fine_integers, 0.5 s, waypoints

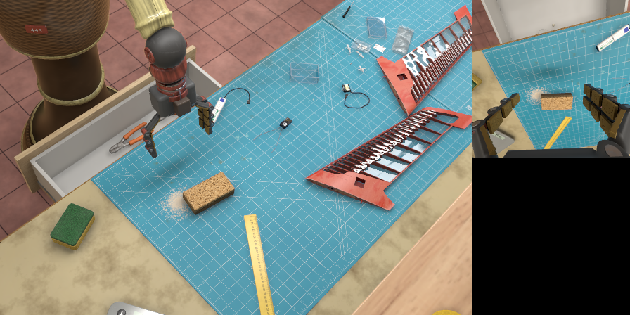R 643 426 1019, 15 10 -98, -54 84 0, 132. Camera 1383 449 2094, -54 9 -84, 4 100 8
64344,42598,101930,-8273,28527,812,13176

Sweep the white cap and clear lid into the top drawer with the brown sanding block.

62233,40537,103213,-8282,28650,754,13176
